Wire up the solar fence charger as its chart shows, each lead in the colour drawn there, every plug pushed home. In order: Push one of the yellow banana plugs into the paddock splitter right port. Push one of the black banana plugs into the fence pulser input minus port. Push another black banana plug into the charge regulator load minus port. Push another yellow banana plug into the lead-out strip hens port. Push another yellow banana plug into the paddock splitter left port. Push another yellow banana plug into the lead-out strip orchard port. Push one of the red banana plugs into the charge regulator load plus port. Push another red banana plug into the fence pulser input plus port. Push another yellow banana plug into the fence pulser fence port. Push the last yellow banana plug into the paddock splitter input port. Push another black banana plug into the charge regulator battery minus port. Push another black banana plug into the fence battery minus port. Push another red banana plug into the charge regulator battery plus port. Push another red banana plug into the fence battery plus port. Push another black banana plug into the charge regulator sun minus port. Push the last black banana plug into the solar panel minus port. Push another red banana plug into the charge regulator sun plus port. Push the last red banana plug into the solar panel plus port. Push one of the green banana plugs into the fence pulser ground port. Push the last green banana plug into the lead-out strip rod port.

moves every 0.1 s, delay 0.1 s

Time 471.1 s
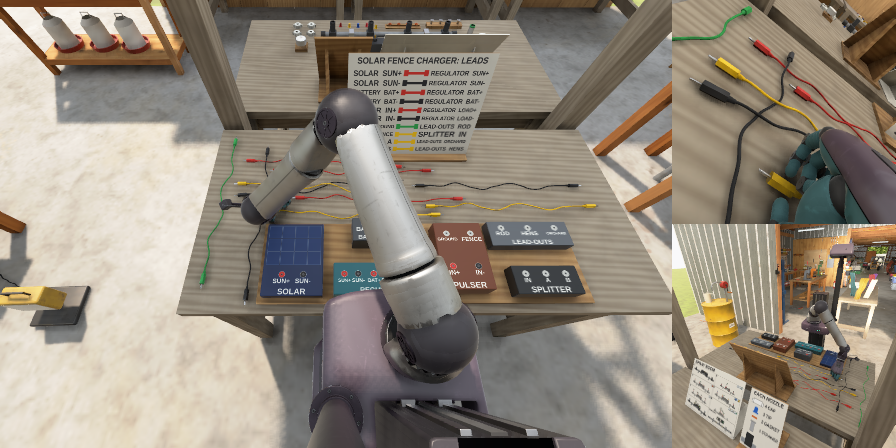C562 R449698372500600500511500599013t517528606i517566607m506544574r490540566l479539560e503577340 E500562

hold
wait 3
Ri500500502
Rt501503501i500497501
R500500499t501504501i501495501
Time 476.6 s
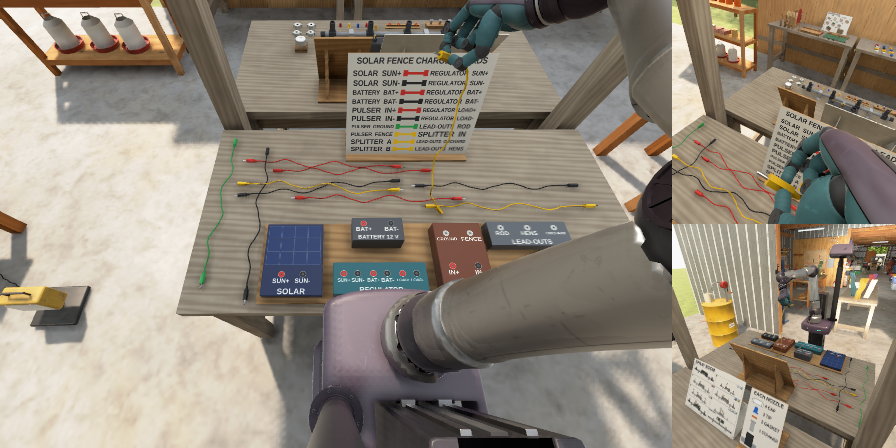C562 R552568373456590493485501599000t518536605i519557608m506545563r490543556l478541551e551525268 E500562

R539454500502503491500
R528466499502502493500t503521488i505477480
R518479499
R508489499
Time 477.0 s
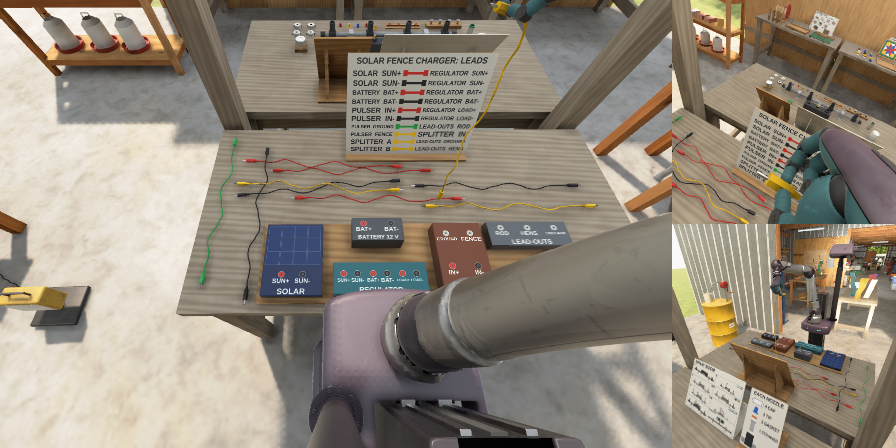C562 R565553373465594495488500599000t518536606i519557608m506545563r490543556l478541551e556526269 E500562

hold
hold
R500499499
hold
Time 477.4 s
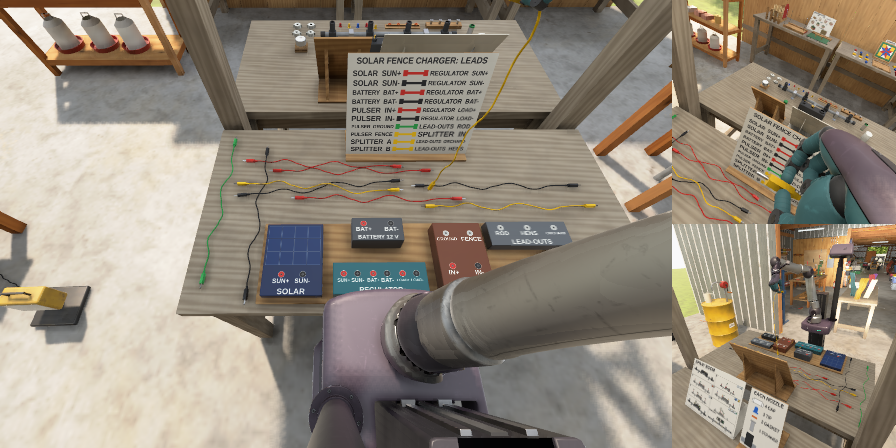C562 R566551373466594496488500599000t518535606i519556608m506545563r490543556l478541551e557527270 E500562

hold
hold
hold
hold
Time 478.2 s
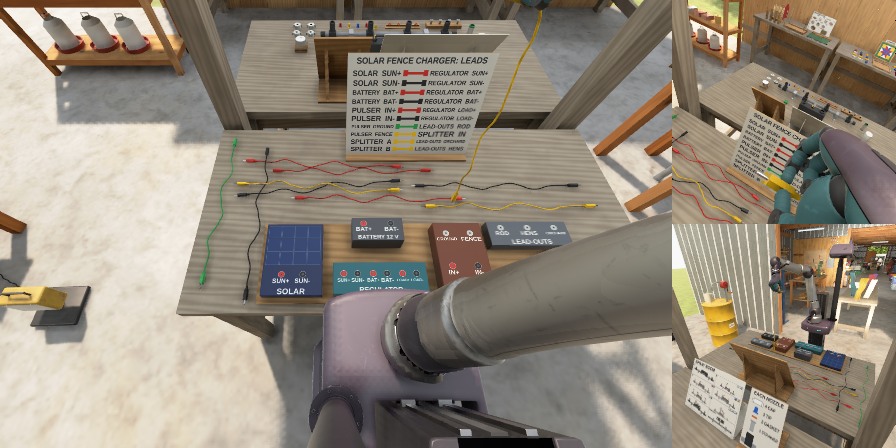C562 R566551373466594496488500599000t518535606i519556608m506545563r490543556l478541551e557527270 E500562

hold
hold
Ri506477479
hold
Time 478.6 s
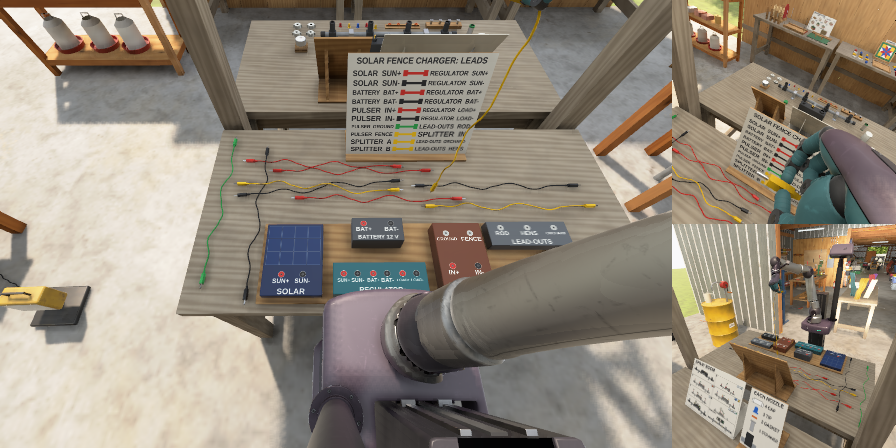C562 R566551373466594496488500599000t518535606i519556608m506545563r490543556l478541551e557527270 E500562

hold
hold
hold
hold
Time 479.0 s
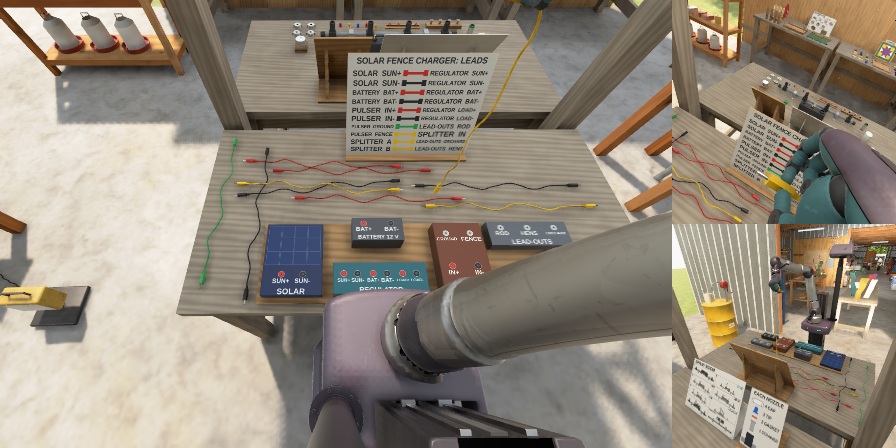C562 R566551373466594496488500599000t518535606i518556608m506545563r490543556l478541551e557527270 E500562

hold
hold
hold
hold
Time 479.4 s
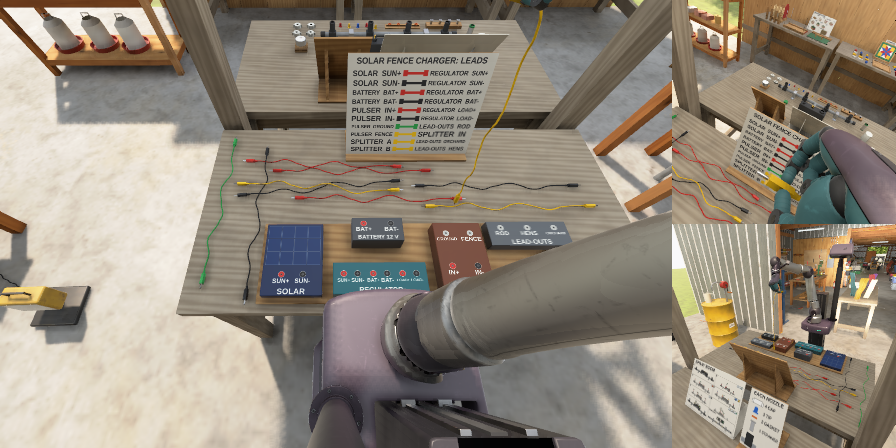C562 R566551373466594496488500599000t518535606i518556608m506545563r490543556l478541551e557527270 E500562

hold
hold
hold
hold
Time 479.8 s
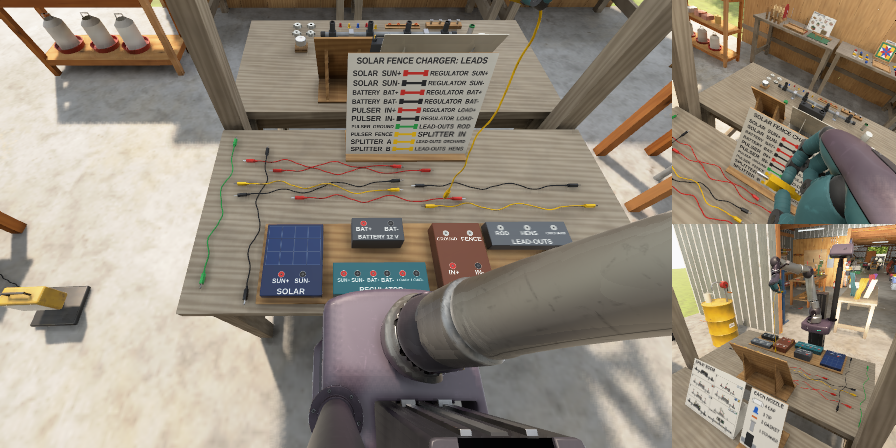C562 R566551373466594496488500599000t518535606i518556608m506545563r490543556l478541551e557527270 E500562

hold
hold
Rt503521489i506477478
hold
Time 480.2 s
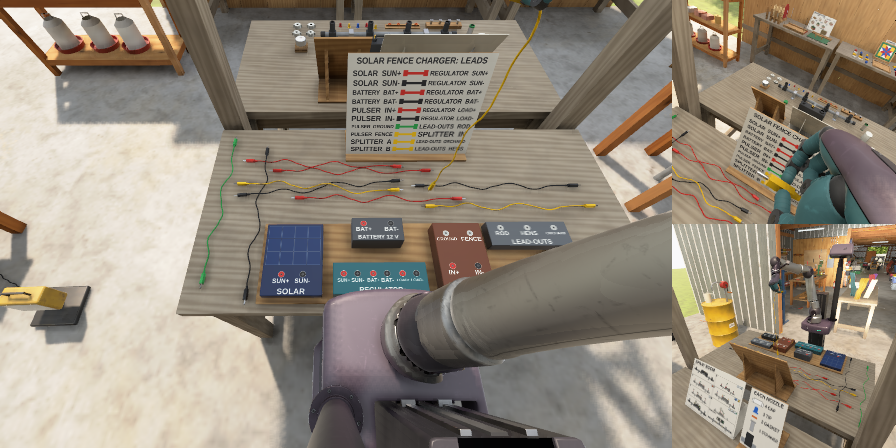C562 R566551373466594496488500599000t518535606i518556608m506545563r490543556l478541551e557527270 E500562

hold
hold
hold
hold
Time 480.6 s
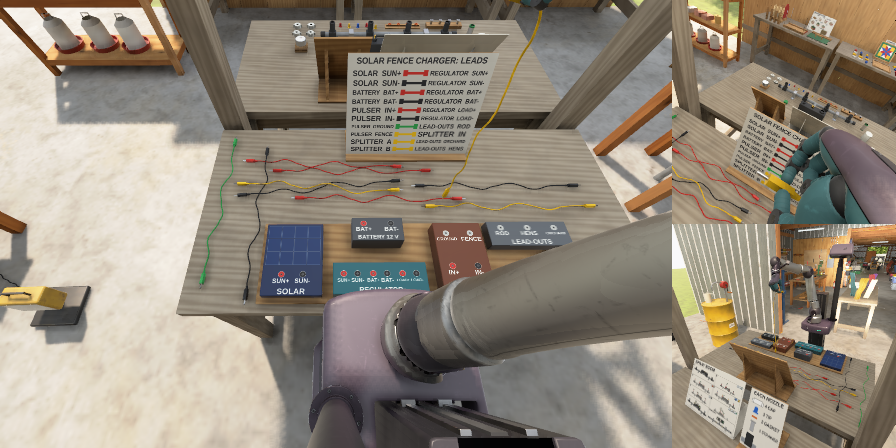C562 R566551373466594496488500599000t518535606i519556608m506545563r490543556l478541551e557527270 E500562

hold
hold
hold
B501496500
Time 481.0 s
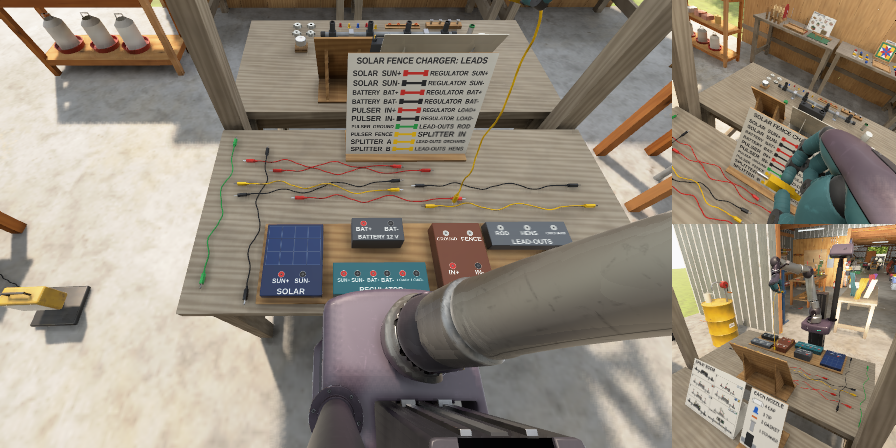C562 R566551373466594496488500599000t518535606i519556608m506545563r490543556l478541551e557527270 E500562

B503487500
B506475500
R505500500500501500500 B509463500
B512453500
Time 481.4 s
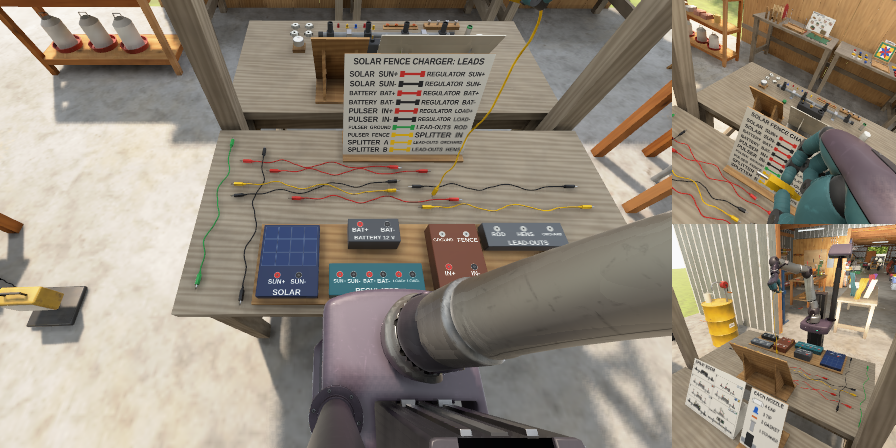C562 R567551373466594496488500599000t518535606i519556608m506545563r490543556l478541551e561527271 E500562

B513446500
B514441500
B515438499
B516437499
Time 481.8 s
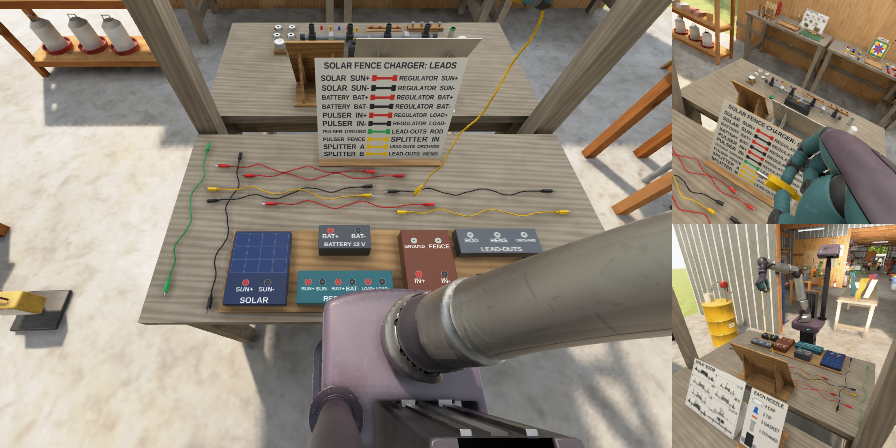C562 R566551373466594496489500599000t518535606i519556608m506545563r490543556l478541551e560527271 E500562

B515439500
R500500499 B514443500
B512450500
B510459500
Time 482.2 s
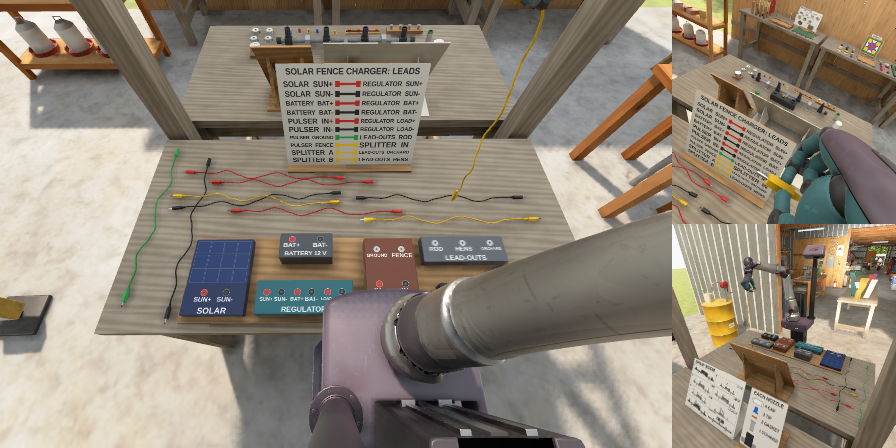C562 R566552373466594496489500599000t518535606i519556608m506545563r490543556l478541551e558527270 E500562

B507469500
B505480500
hold
hold
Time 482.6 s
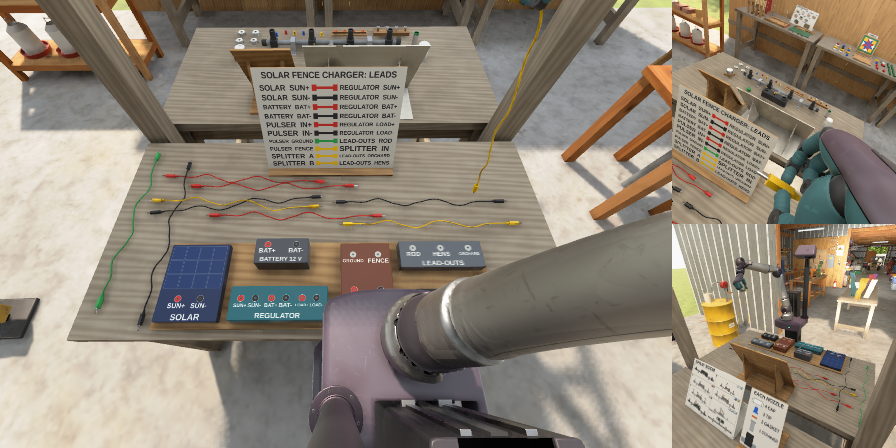C562 R566552373466594496489500599000t518535606i519556608m506545563r490543556l478541551e555527270 E500562

hold
Rt502520490i506477477
hold
hold
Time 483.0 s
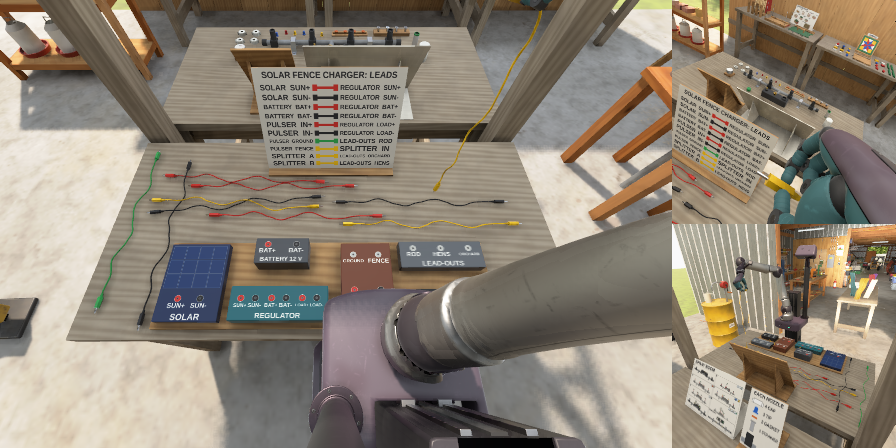C562 R566551373466594496489500599000t518535606i519556608m506545563r490543556l478541551e557527270 E500562

hold
hold
hold
hold
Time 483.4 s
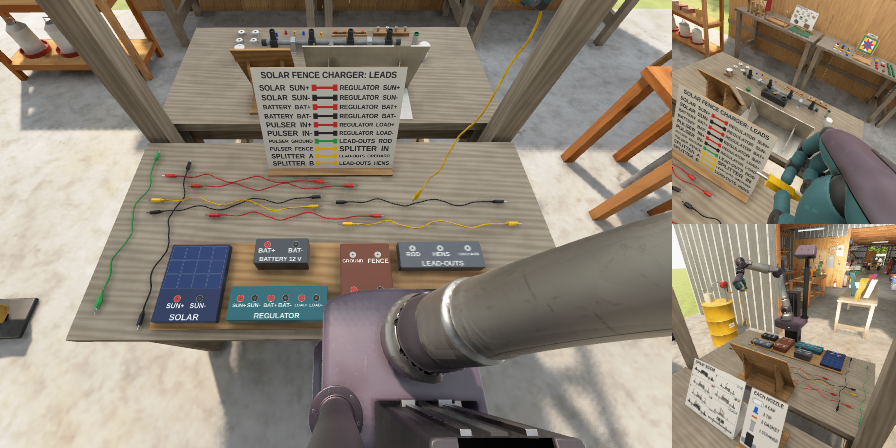C562 R566551373466594496489500599000t518535606i519556608m506545563r490543556l478541551e557527270 E500562

hold
hold
hold
hold
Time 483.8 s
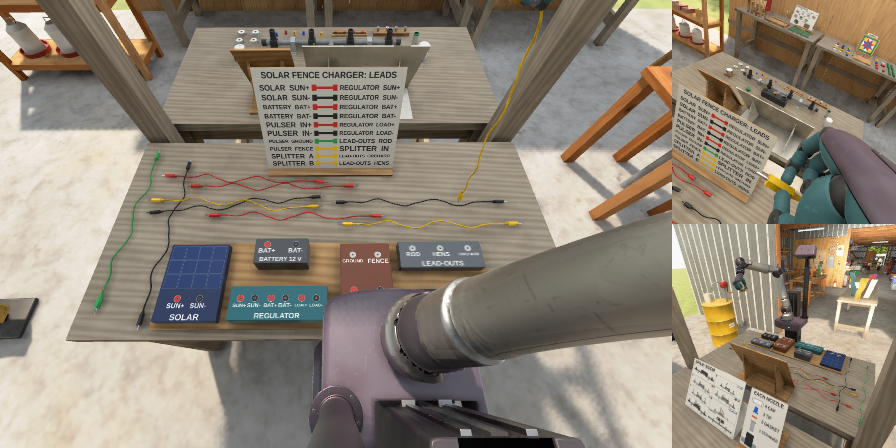C562 R566551373466594496489500599000t518535606i519556608m506545563r490543556l478541551e557527270 E500562

hold
hold
hold
hold
